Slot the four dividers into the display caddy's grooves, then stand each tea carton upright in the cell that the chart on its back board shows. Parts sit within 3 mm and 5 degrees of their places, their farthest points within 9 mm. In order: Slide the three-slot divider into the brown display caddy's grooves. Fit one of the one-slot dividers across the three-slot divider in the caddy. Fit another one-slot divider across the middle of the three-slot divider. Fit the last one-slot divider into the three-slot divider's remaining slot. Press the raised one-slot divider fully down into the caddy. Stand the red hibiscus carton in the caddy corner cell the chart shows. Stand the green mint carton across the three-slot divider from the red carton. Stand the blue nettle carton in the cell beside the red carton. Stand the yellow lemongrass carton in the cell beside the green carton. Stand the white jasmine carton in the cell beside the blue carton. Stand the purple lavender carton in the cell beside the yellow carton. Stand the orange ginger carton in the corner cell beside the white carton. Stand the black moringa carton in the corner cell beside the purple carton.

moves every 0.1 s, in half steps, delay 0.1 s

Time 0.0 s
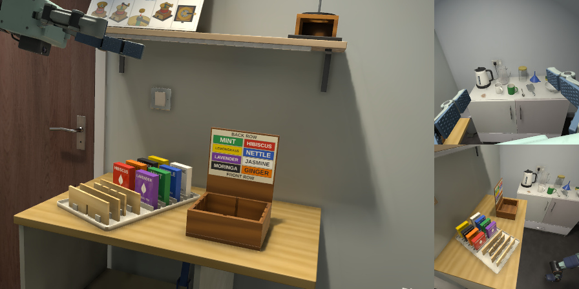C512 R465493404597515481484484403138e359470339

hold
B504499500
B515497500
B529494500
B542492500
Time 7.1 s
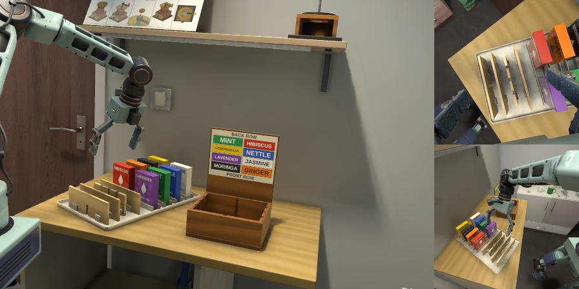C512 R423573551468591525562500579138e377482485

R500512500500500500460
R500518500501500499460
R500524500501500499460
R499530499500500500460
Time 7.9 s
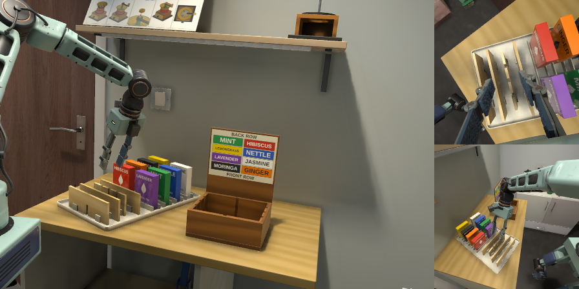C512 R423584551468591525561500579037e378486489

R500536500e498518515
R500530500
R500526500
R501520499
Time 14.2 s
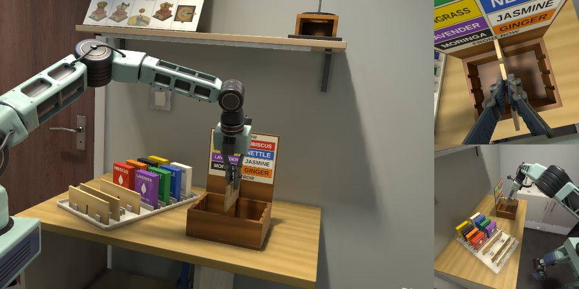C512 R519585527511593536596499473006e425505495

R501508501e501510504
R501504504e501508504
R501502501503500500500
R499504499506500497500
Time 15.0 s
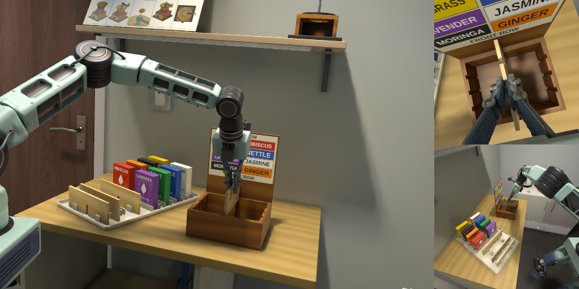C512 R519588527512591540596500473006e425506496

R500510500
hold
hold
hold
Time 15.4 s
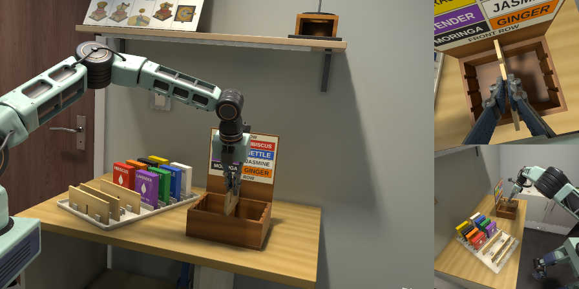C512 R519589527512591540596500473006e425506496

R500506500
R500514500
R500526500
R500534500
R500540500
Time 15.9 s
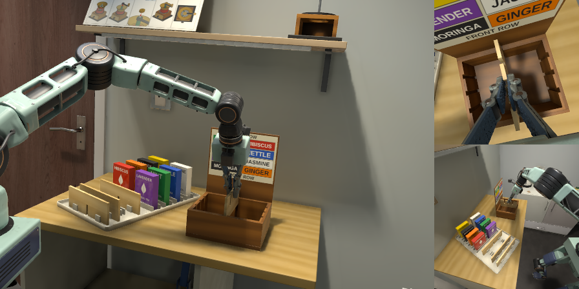C512 R519592527512591540596499473006e426508497

R500542500
R500540500
R500536500
R500530500
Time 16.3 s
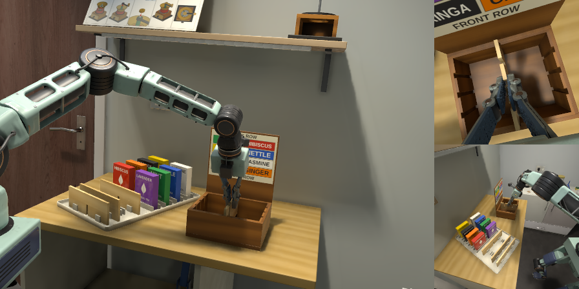C512 R519601527512591540596500473006e427511498

R500520500
hold
hold
R500504500
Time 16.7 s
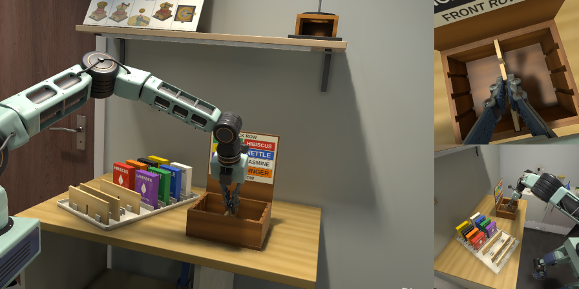C512 R519604527512591540596500473006e428512498

R500500500500500500513
hold
hold
hold
R501496501
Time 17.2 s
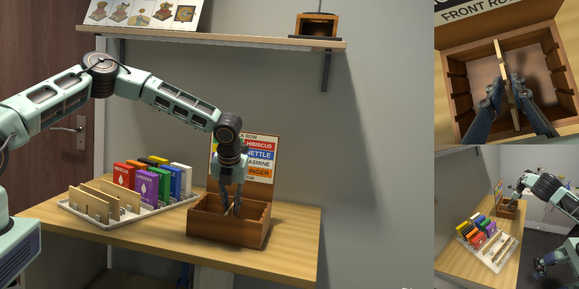C512 R519604527512591540596500473019e427512498

R501486501
R499472501
R493456501500498500500
R484446503500496500500
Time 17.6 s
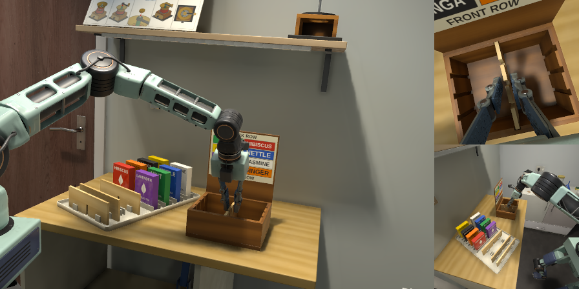C512 R519599527512591540596500473019e426509497

R461448511500488500500e469470498
R434456519499478501504e455466501
R418466526499472501500e450464499
R409474528501466501500e451466496
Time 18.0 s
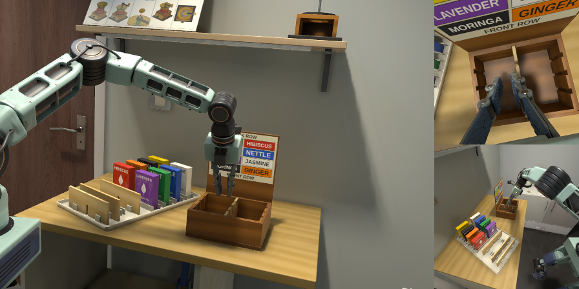C512 R508589530507591541599499485023e417501497

R408482529500462500500
R408488529499462501500
R406490531499464501500
R406492531500464503500
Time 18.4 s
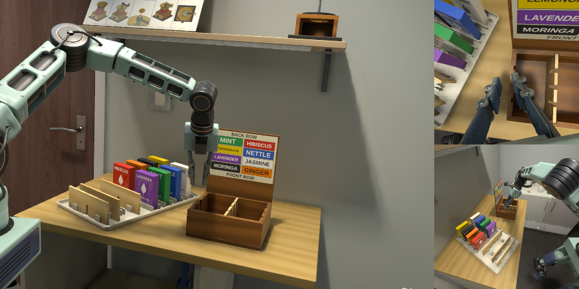C512 R488585536496591541599499512023e406495495

R408496529500462503500e460486498
R408498532499462501500
R406500534499462501500
R406500534500462500500
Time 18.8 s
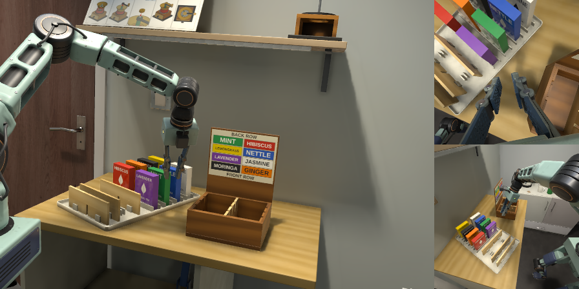C512 R467584543484591538592499540023e396491494

R411504532500464500500
R409506534499464501500e466500501
R412512534499464501500e469506507
R413520535500464503500e473508509
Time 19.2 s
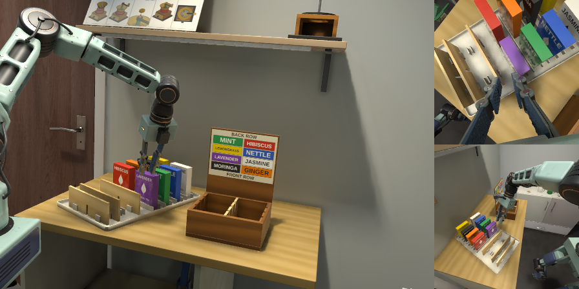C512 R447585550475591532577499564023e388491494

R419530536500468503500e475514512
R430540533500476500500
R458540525500486500500
R481528515
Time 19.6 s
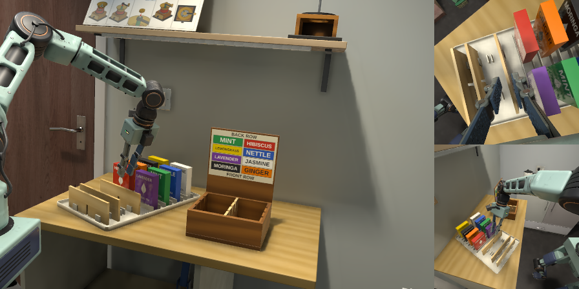C512 R430592557468591525562500579023e384494497

R497514506501498501500
hold
R500500500
hold
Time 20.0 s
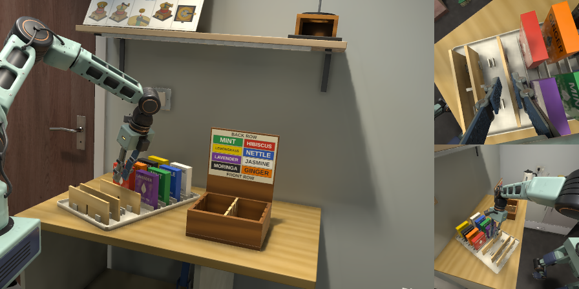C512 R429595559467591525561500580023e384495498

R500502500
R501506501
R500512503
R497524503
R497534503501502501500
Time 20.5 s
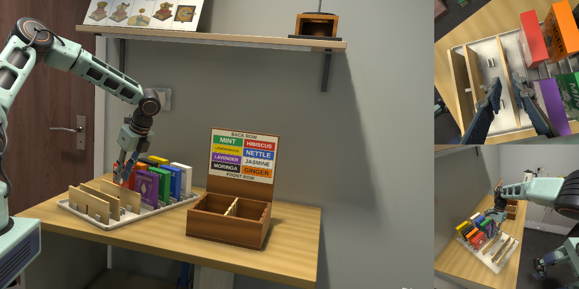C512 R429597559467591525561500580023e384497499

R497538503
R497536503
R497526503
R499516501
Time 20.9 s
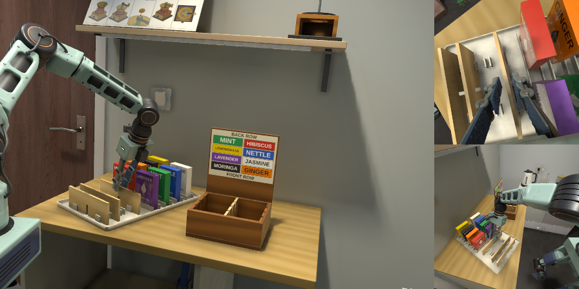C512 R428605560467591526561500579023e385500501

R500508500
hold
hold
R500500500500500500477
hold
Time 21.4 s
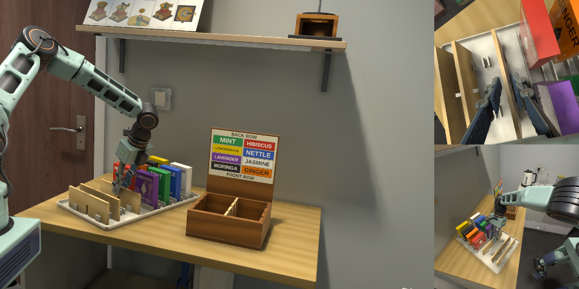C512 R428606560467591526561500579023e385500501

hold
hold
hold
hold
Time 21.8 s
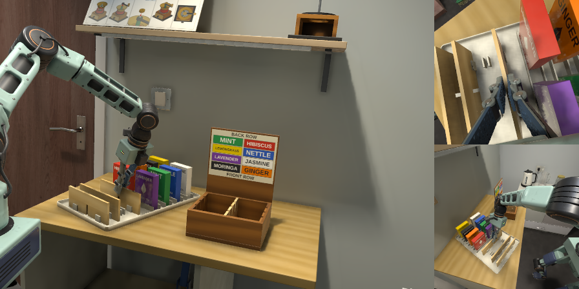C512 R428606560467591526561500579006e385500501

R500492500
R500480500
R499462499e489486491
R500446497
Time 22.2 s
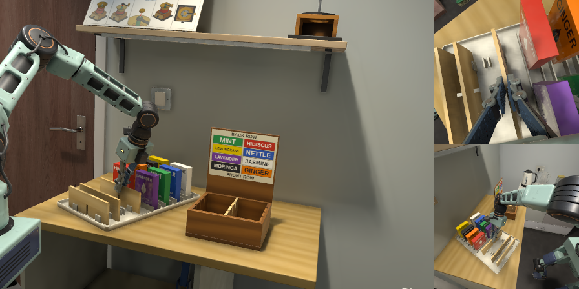C512 R428603560467591526561500579006e384498500

R506438486500506500500
R516442464500514500500
R521452451500524503500
R525466450500532503500
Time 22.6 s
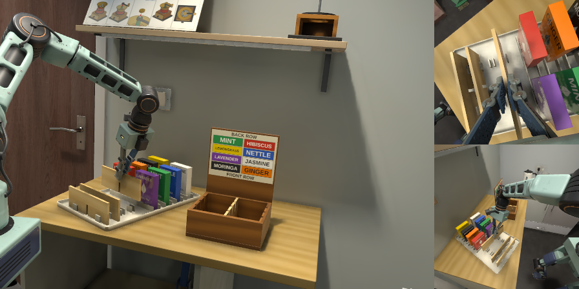C512 R430591555469591529567500574006e382489493

R526478452499534501500
R525482453497536500500
R526484457499538501500e481478474
R528486459499536501500e484482477
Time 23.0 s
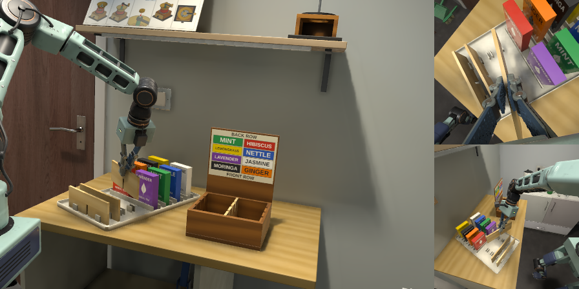C512 R436585544477591536585501553006e380483486

R529486458499536501500e487482477
R530486456500536500500e486482478
R532488458500536500500
R533490459499536501500
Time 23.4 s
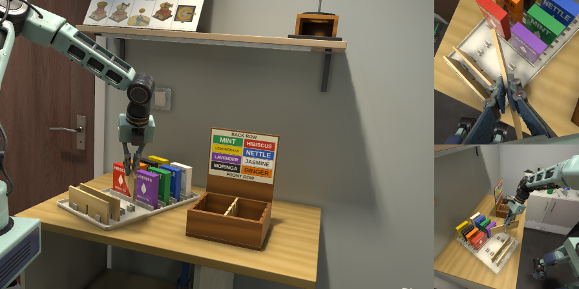C512 R443582535487590541596501528006e377479481

R535490461499538501500
R536490462499538501500
R537490464499536501500
R540492464499536501500
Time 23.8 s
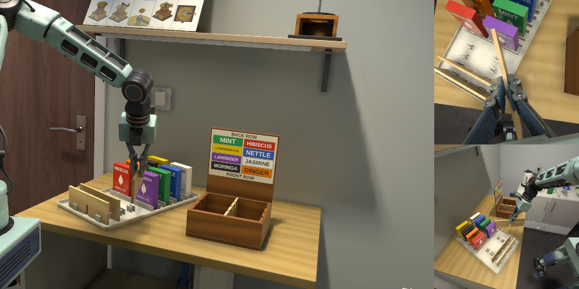C512 R451580526498590543600503499006e375477478

R541492465499536499500
R541492468500536500500e490510509
R544492471499536501500
R547492474499538501500
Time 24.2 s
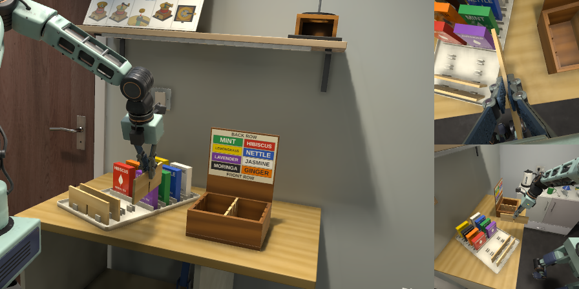C512 R460578519509591541596504472006e374479480

R549492477500538500500
R551494478500536500500
R552494483500536500500
R552494488500536500500
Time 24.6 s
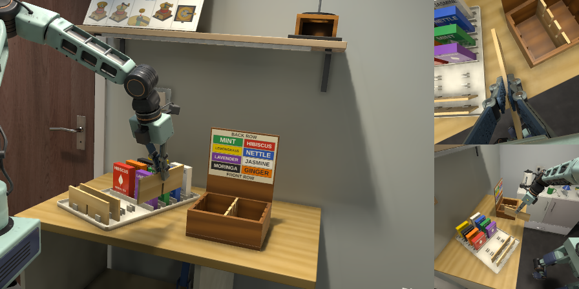C512 R471577514519591537584504446006e376482484

R551494491499536499500
R554494494497538500500
R554496500499538501500e515540540
R554496505500536500500e518542541
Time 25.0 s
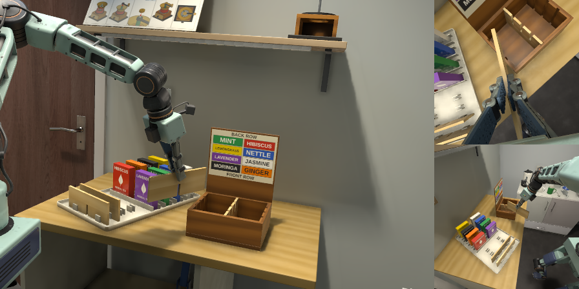C512 R482576512528592529566504425006e379489492

R553496508501536499500
R552498512501538499500
R552500515500538500500
R550500519500536500500
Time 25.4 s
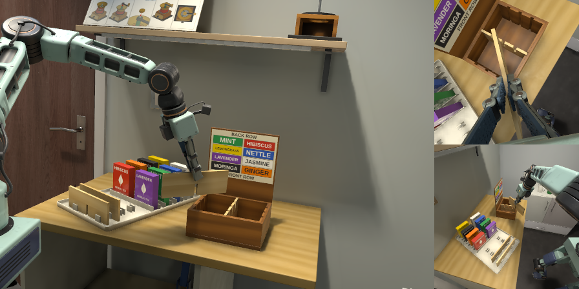C512 R493576514534592522545504411006e382496498

R547502522500536500500
R545502526500536500500
R544504528500536500500
R542506529501536499500
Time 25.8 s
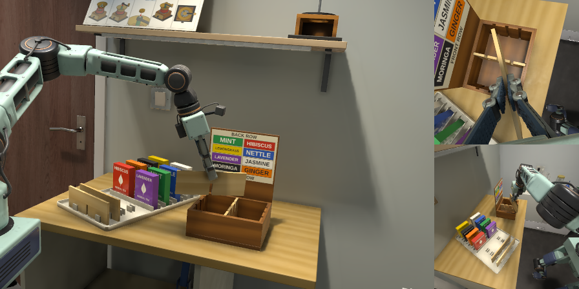C512 R505576520537592509515504401006e392509506

R542508532501536499500
R541510536501536499500
R543514542501536501500
R546522550501532501500
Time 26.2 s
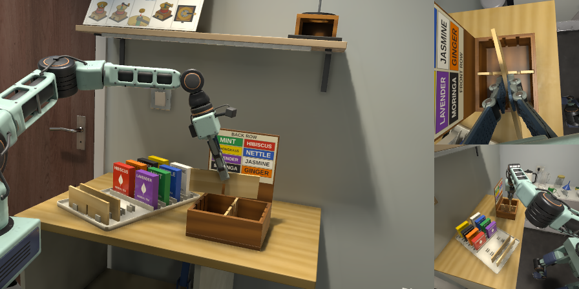C512 R514579527538592498487503401006e403520510

R540526547501522499500
R528524537501510499500
R513514523
R505504509501500499500
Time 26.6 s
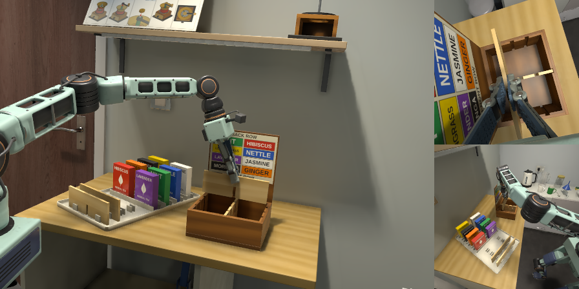C512 R521584536537593492473503404006e414527509

hold
R499498501501500499500
hold
hold
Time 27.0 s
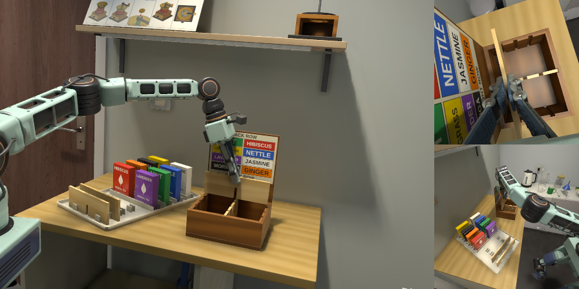C512 R521584537538592493473504404006e413527510

R499502499
R499504499
R500506500500502503500
R500508500
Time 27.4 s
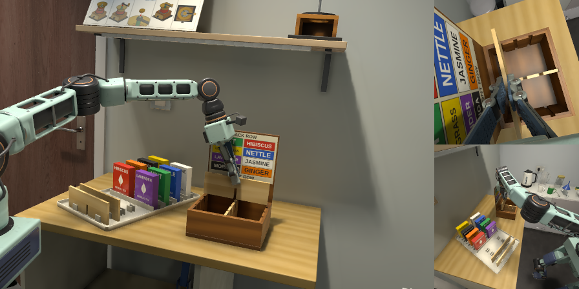C512 R521585537537593493473504404006e413527509

R500508500
R500508500
R501508499
R504506499
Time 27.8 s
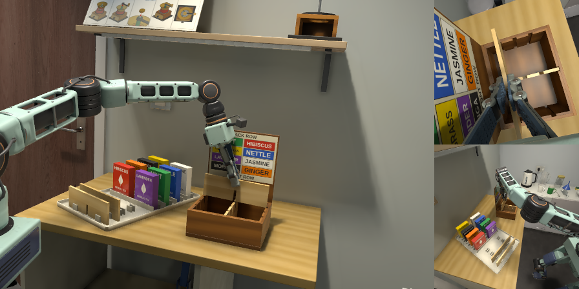C512 R521587537537593493472504404006e414528510

hold
R500504500499500496500
R497506500499500493500
R496508501
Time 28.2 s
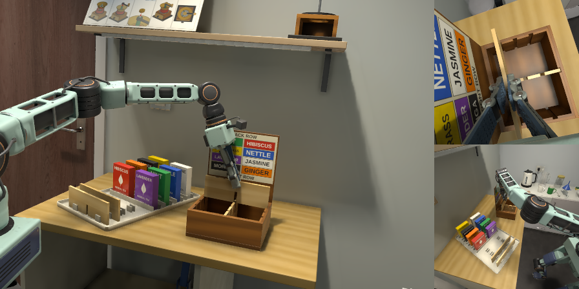C512 R521588537539592493472504404006e412529510

R499510501499500499500
R500512500
R500510500
hold
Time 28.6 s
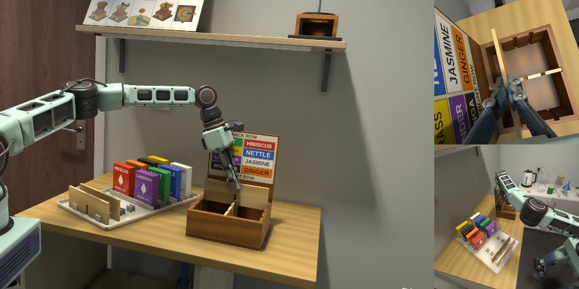C512 R521590537540591492472504404006e411530511

hold
hold
R500500500500500500515
hold
hold
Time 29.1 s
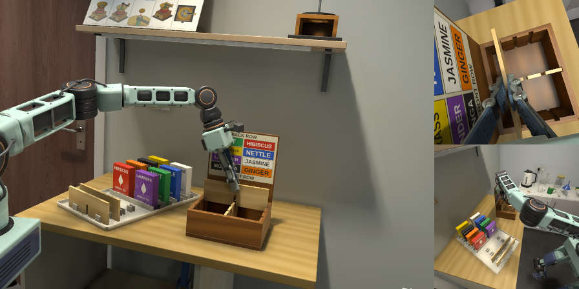C512 R521590537540591492472504404013e411531511

hold
hold
hold
R500496500
R500488500
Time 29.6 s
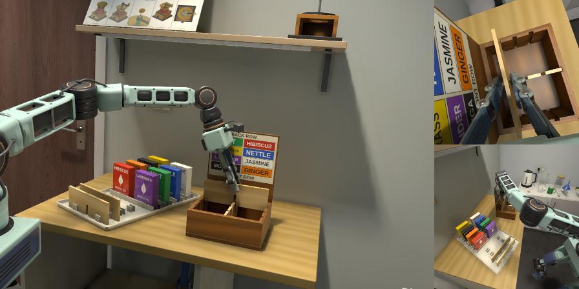C512 R521590537540591492472504404021e411531511

R506478497
R512470495
R515472492
R513482494
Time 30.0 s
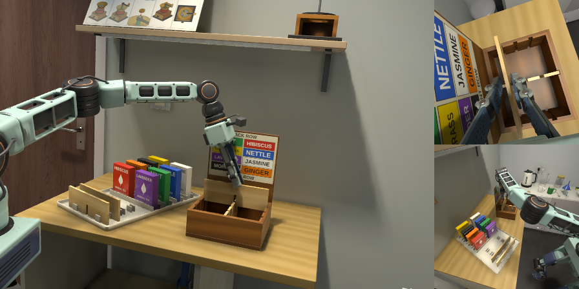C512 R523584536540591492472504404021e413528510

R510492496
hold
hold
R500500500500500500479
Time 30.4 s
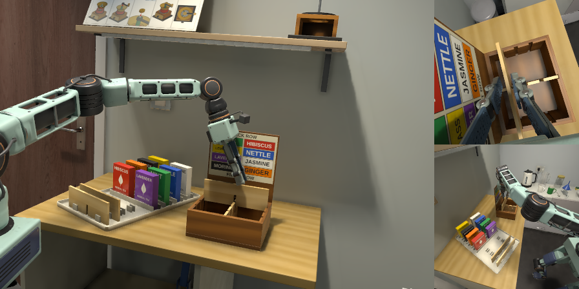C512 R524583535540591492472504404021e415527509

hold
hold
hold
hold
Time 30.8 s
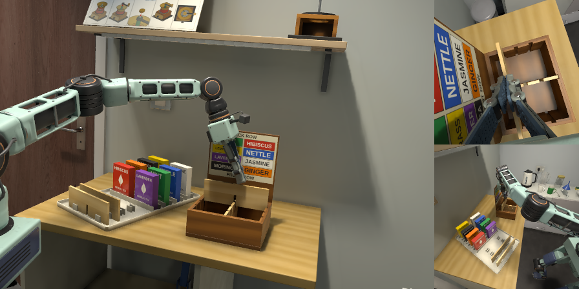C512 R525583535540591492472504404000e415527509

hold
hold
R500504500
R500512500
R500522500
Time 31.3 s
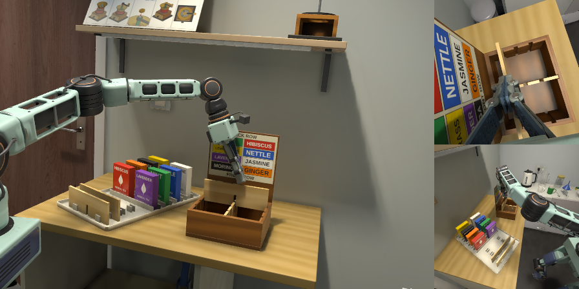C512 R524584535540591492472503404000e415528509

R500530500
R501536501
R500538500
R500538500e497522506
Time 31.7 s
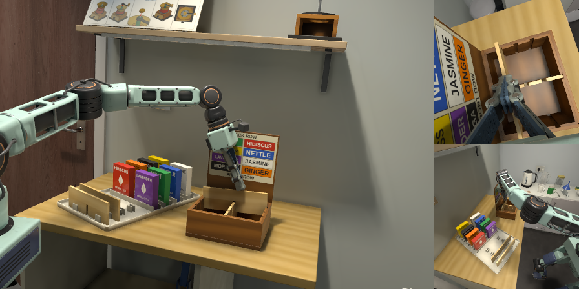C512 R525591535540591492472504404000e414531510

R500538500e500524506
R500538500e498522504
R499534501
R500526500
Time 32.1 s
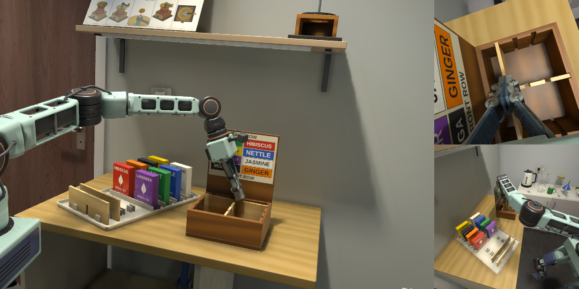C512 R524599535540591492472504404000e414536511

R500516500
hold
hold
R500508500
R500498500
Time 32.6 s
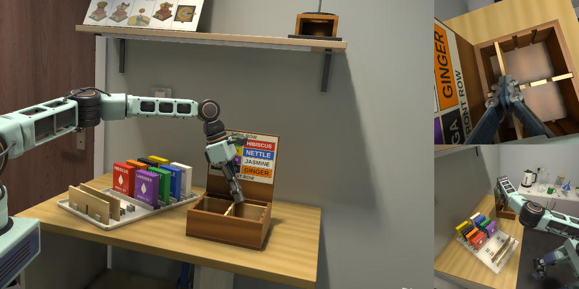C512 R524599535540591492472504404000e413536511

R500488500
R494476500500498500500
R472468501500490500500
R449470503500480500523
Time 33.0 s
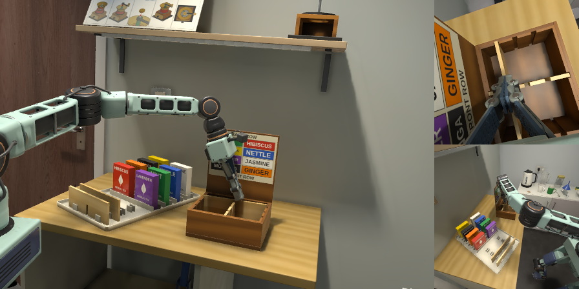C512 R522595535540592493476503403000e411533511

R443480503500472500500
R450490502500468500500
R456494502500464500500
R457494504497464500500
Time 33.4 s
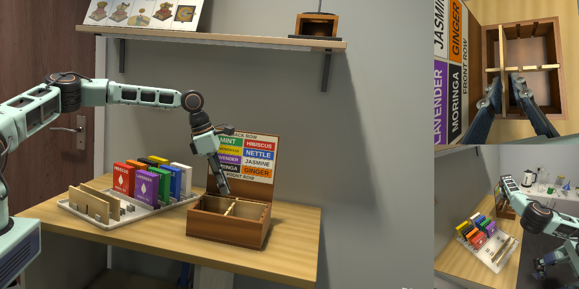C512 R511592536541591504500504400023e397524512

R457494504497464500500
R459496502499464501500e462468491
R459496502500464500500
R457498504500464500500
